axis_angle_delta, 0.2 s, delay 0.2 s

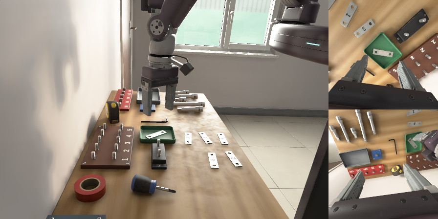R 510 -212 278, 0 0 -100, 0 100 0, 94. L 495 -31 95, 0 0 -100, 81 59 0, 71. Camera 531 609 348, -8 -93 -37, -100 6 6

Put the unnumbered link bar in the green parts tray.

right position: 0.0 0.0 0.0; rotation: -0.57 -0.82 0.01 0.1
left position: 0.0 0.0 2.1; rotation: -0.28 0.96 0.04 0.5; gripper: 9.4
